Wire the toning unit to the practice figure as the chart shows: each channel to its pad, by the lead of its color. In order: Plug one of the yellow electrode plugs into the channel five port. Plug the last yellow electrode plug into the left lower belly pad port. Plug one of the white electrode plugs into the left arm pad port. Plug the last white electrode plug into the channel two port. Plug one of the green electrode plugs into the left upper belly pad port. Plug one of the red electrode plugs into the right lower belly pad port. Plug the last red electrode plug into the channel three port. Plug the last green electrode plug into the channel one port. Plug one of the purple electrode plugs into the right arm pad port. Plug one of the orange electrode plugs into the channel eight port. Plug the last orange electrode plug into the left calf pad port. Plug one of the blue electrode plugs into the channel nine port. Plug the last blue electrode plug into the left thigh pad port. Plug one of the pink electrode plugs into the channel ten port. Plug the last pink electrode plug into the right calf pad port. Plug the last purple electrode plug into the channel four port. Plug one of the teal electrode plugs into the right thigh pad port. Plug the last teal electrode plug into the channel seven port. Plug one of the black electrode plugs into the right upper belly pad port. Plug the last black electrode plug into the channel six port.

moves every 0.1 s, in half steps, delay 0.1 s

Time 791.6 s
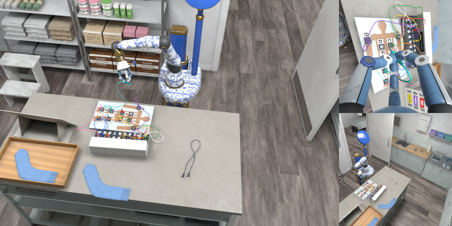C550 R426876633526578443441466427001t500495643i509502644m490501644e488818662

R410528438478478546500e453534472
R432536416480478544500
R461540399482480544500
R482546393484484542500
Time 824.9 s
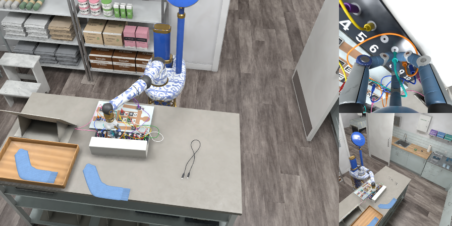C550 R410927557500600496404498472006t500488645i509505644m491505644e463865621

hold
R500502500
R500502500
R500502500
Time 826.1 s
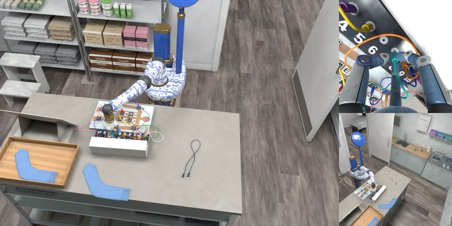C550 R410928557500600496404498472006t500488645i509505644m491505644e463866621

R500498500
hold
R500500500
hold
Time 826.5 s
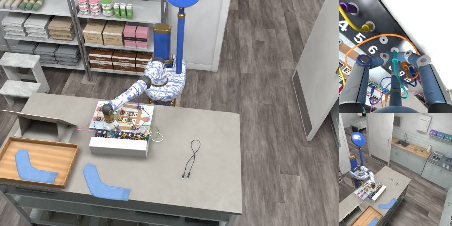C550 R410928557500600496404498472006t500488645i509505644m491505644e463866621

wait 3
R500500498
hold
hold
R500502500
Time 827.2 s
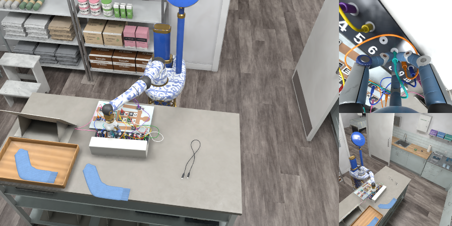C550 R410928557500600496404498472006t500488645i509505644m491505644e463866621

hold
R500504500
hold
R500500500
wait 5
Rt500515492i482489487m518489487
Rt500518489i478487483m521487483
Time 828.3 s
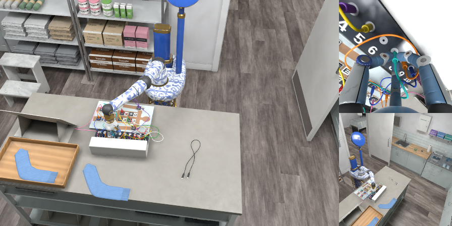C550 R410928557500600496404498472006t500488645i509505644m491505644e463866621

R500502500m522487483
R500504500
R500506500i478487483
R500508500
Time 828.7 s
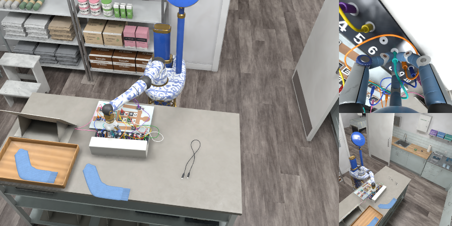C550 R410928557500600496404498472005t500488644i509505644m492505644e463866621

R500510500
R500514498
R500516498
R500516498
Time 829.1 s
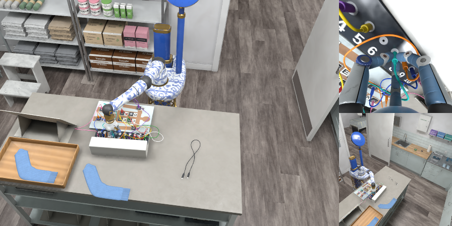C550 R410929557499600495404498472005t500488644i508505644m492505644e464866621

R500518498
R500520500502500500500
R500522500
hold
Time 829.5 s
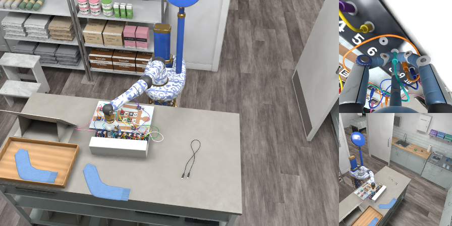C550 R410930557499600494404498472005t500488644i508505643m492505643e465865621

R500520498502500500500
hold
hold
R500520500
R500522500t500521487i475485480m524485480
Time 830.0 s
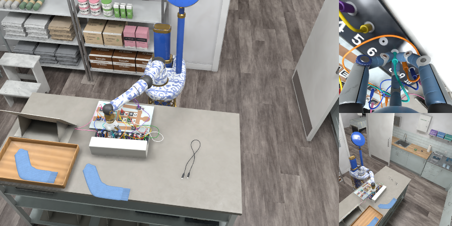C550 R410930557499600494404497472005t500488644i508505643m492505643e465865621

Ri474485479m525485479
R500524500
Rt500521487
R498526500
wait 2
R500520500
R500516500
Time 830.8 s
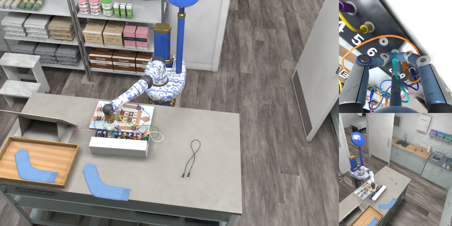C550 R410930557499600493404497472005t500488644i509505643m492505643e465865621

R500512498506500499500
R500510498
R500510496506500499500
R500510496508500499500
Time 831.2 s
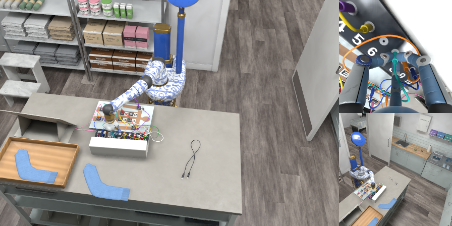C550 R410930557499600495404498472005t500488644i508505644m492505643e464866621

R500512496
R500516496506500499500
R500520496
R500524496
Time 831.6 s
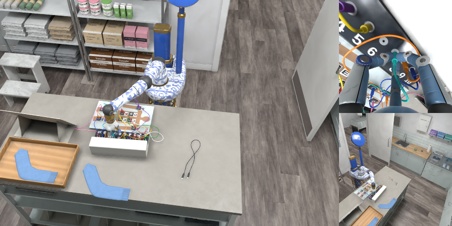C550 R410930557499600495404497472005t500488644i508505644m492505643e464866621

R500528496
R500530496
hold
R500530496
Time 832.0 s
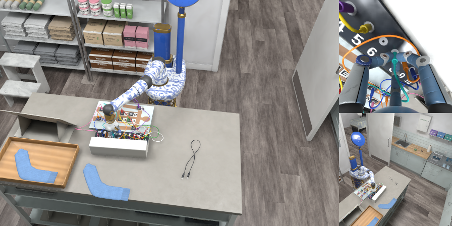C550 R410930557499600495404497472005t500488644i508505644m492505643e464866621

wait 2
R500524498i476486480m524486481
R500520498506500497500t500520488i477486481
R500514498508500497500m523486482
R500512498510502497500t500519489i477487482m523487483
R500512498508514497500
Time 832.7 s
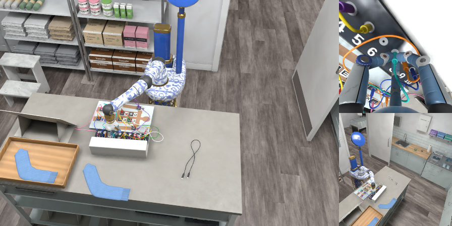C550 R410930557499600495404498472005t500488644i508505644m492505643e464866621

R500512498508526497500
R500512500506532499500
R500512500506532499500t500519489i478487483m522487483
R500512502506532499500
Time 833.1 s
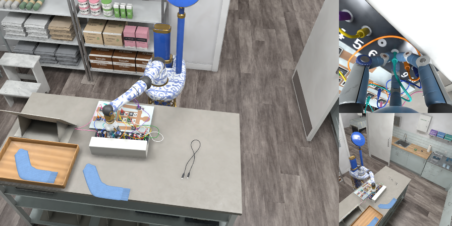C550 R410930557499600497400499491005t500488644i508505644m492505644e463867620

R498512502504534500500
R500510500502534500500
R500510500502532500500
R500510500502532500500
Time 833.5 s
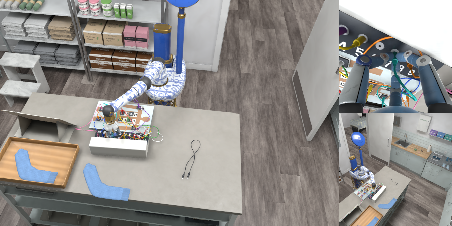C550 R410930557498600498401499516005t500488644i508505644m492505643e463868620

R500510500502534500500
R500510502502534500500
R500510502502534500500e506512495
R500510500502532502500
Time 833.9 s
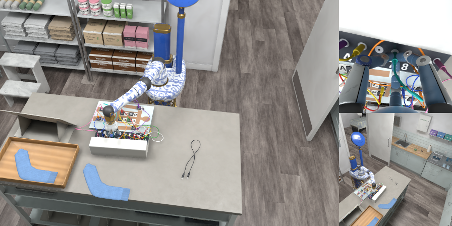C550 R410930557498600499408498540005t500488644i509505644m492505643e463869620

R500510500502530502500
R500510500500520500500
hold
hold
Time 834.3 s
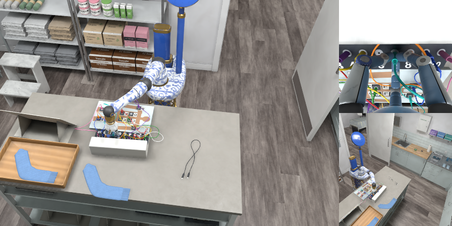C550 R410930557497600500417498555005t500488644i509505644m492505643e464869620

R500512502
R500514502
R498516500
R498516500
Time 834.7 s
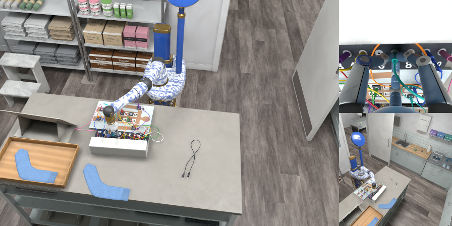C550 R411931557497600500417498555005t500488644i509505644m492505643e464869620

R500514502
R500516502
hold
hold
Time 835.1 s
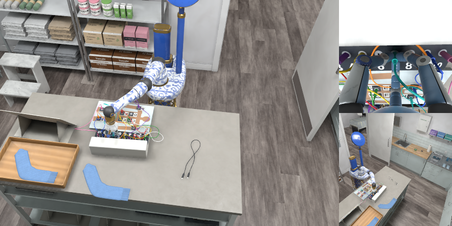C550 R410931557497600500417498555006t500487645i509505644m492505643e464869619

R498512502t500510495i488493493m511493493
R498508502t500499500i499500500m501500500
R500504500i501500500m499500500
R500502500t500499500i501501500m499501500
R500492500t500499500i501501500m498501500
R500480500
R500464502496500502500t500499499
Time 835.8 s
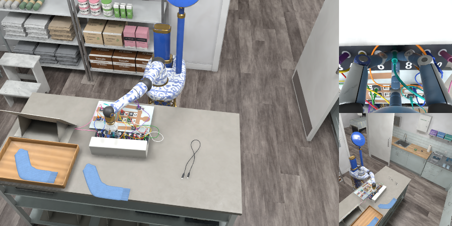C550 R410930557498600500417498555011t500484645i511506645m490506644e464869620

R500450502490500505500
R502442502487500507500t500499500i503502500m498501500
R500436500485500507500t500498501i504503501m496502501
R500432500485500507500t500498502i505503502m495503502e531460511
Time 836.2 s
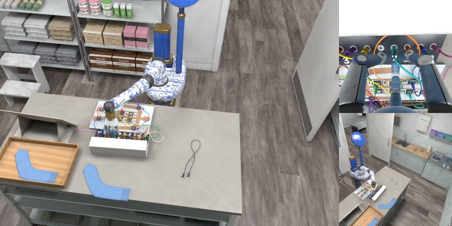C550 R410919557494599492417499556014t500483645i512507644m488507644e470858622

R502436500486502505500t500498502
R506450497486510503500t500498501m497502502
R510464495486522499500m498501501
R513472493484530495500
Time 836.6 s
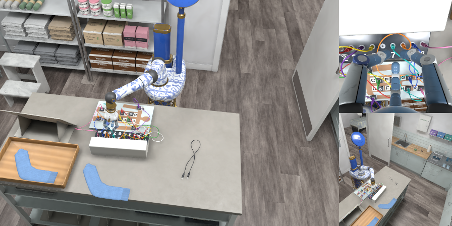C550 R411906557490598481420503560022t500481646i516509646m484510646e476851625

R517474492479534494500i501500500
R520472494475538492500
R521472492473540490500
R521476490473542488500
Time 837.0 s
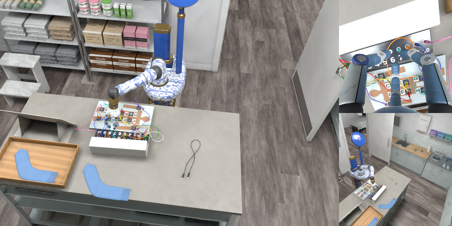C550 R415900555488594467440520578023t500480646i517509646m483510646e485845628

R521482492473542486500e546482516
R523490492470542483500e546486516
R525498490470542481500
R525500490472538480500
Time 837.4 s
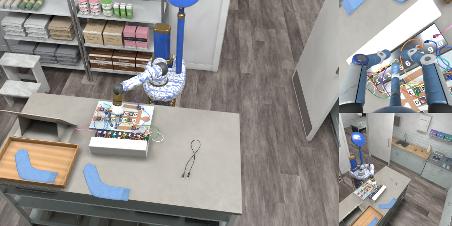C550 R420897552486586451471544585023t500480646i517509646m483510646e495841632

R525500490472536480500
R525502490474532480500
R527500489476528480500
R527500489478524482500
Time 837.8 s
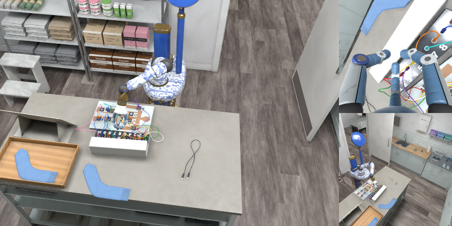C550 R426897549484577438502563578023t500480646i517509646m483510646e501838637

R525500490483520486500
R517500492491512491500
hold
hold
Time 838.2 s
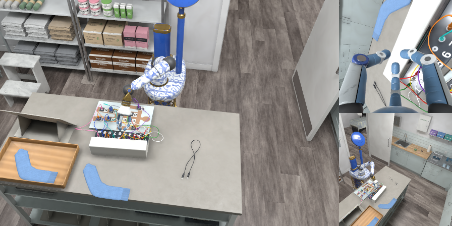C550 R430897547483571432517570569023t500480646i517509646m483510646e504837638

hold
B500502500
B500508500
B500517500
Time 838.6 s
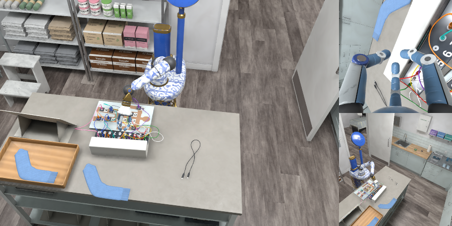C550 R431897547483572432517570570023t500480646i517509646m483510646e505837638

B500526500
R502500500 B499533500
B499539500
B499544500
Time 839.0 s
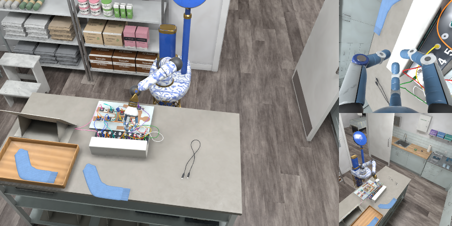C550 R446897546483572432517570570023t500480646i517509646m483510646e519837637

B500548501
B500549501
B499549500
B499547500
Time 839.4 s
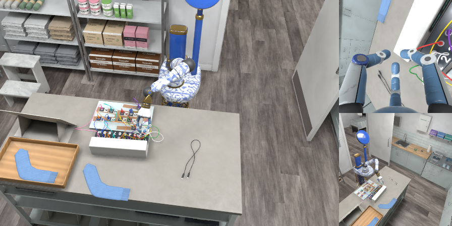C550 R468897544483572432517570570023t500480646i517509646m483510646e541837635

B499543500
B500538500
B500531500
B500522500
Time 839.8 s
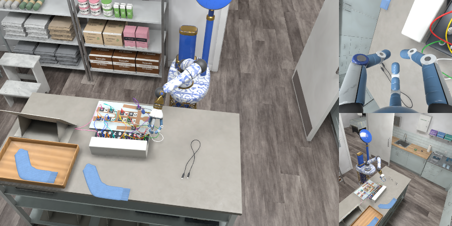C550 R485897542483572432517570570023t500480646i517509646m483510646e558837634

B500514500
hold
hold
hold
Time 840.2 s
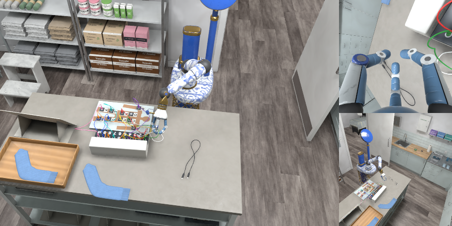C550 R488897542483572432517570570023t500480646i517509646m483510646e561837634

hold
R506502497
R530512481
R563524462
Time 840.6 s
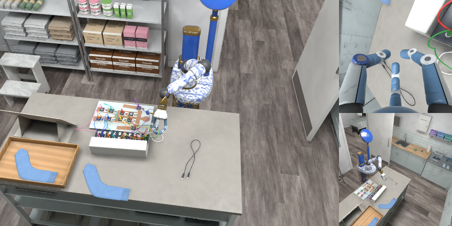C550 R491898540484572432517570570023t500480646i517510646m483510646e563838633

R586530448e545532492
R597536441e549540490
R599538439498498500500e547544490
R599536441e543548490
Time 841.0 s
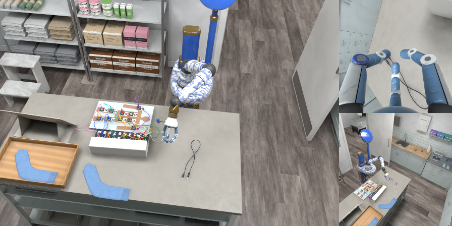C550 R511906528484572432516570570023t500480646i517509646m483510646e573846631

R599538441e539550488
R599542441e535556487
R597548441e529562483
R593552443498498500500e522564482
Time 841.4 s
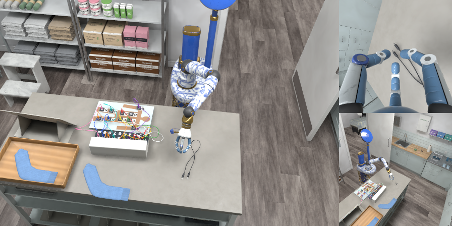C550 R533915514483571432516570570023t500480646i517509646m483510646e581859628

R586558448e516566482
R572562455498498498500e510568481
R555556467
R538544478
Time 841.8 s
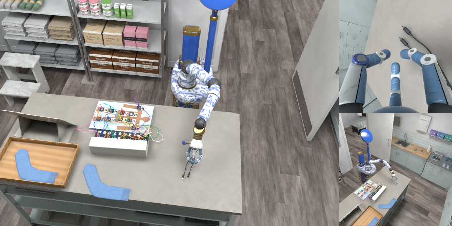C550 R550928504484571432516570569023t500480646i517509646m483510646e583873624

R519524488
hold
hold
hold
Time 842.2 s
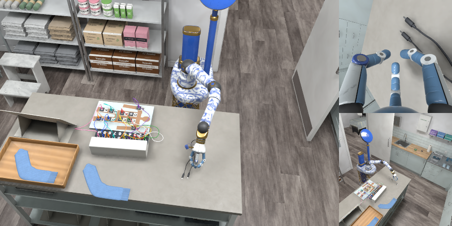C550 R552931503485571431515571569023t500480646i517510646m483510646e583876623

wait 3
R498498500
hold
R500498500
hold
hold
R474514482500504500500
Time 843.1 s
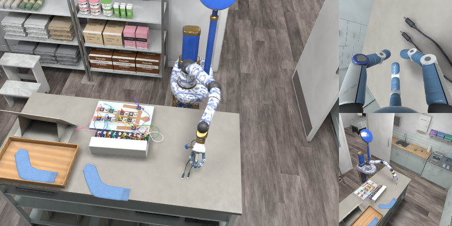C550 R552931503485571431515571569023t500480646i517510646m483510646e583876623

R451528466500508500500
R451536468500510500500e459556472
R472530482e480566484
R493516493e493542493
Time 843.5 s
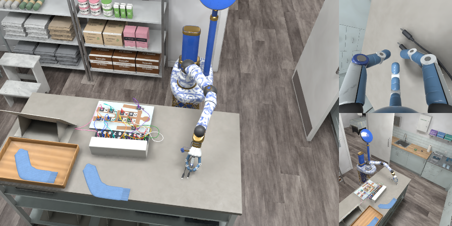C550 R543937497480571432519570568023t500480646i517509646m483510646e575887618

R500504498
hold
hold
hold
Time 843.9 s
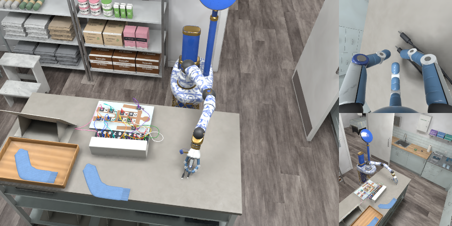C550 R543938496481571432519571568023t500480646i517510646m483510646e575889618

R500502500
R500504500
hold
hold
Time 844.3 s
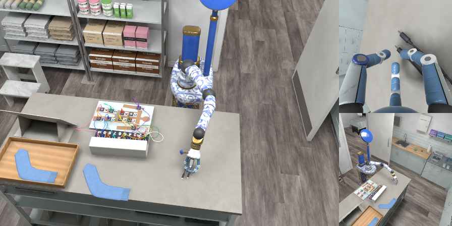C550 R543939496481571432519571568023t500480646i517510646m483510646e575889618

R500500500
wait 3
R500502500
R500506500
hold
hold
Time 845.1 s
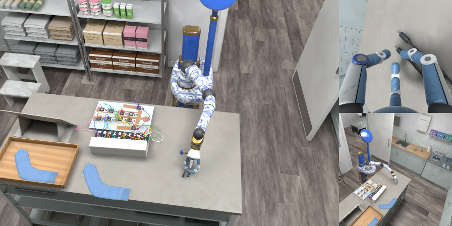C550 R543939496481571432519571568023t500480646i517510646m483510646e575890618

hold
R500502502
R500504500
hold
R498500500
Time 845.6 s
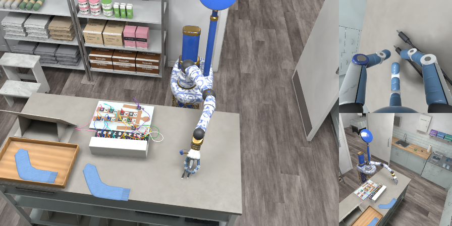C550 R543940496481571432519571568023t500480646i517510646m483510646e575890618

hold
hold
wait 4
Re498492498
hold
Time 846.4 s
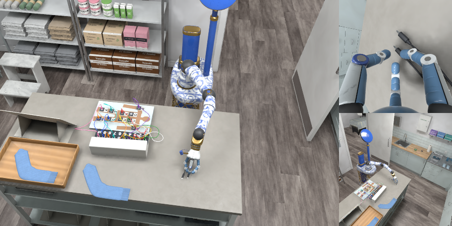C550 R543940496481571432519571568023t500480646i517510646m483510646e575889618

hold
hold
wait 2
R500498500e502516502
Re502528500
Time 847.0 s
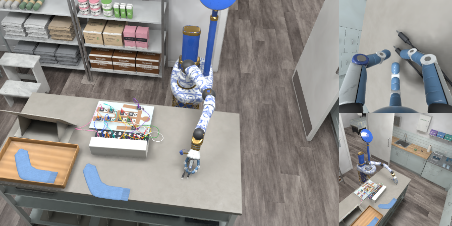C550 R543940496481571432519571568023t500480646i517509646m483510646e575890618

Re502530500
Re502524502
R500500502e500518500
R500502500e500510502
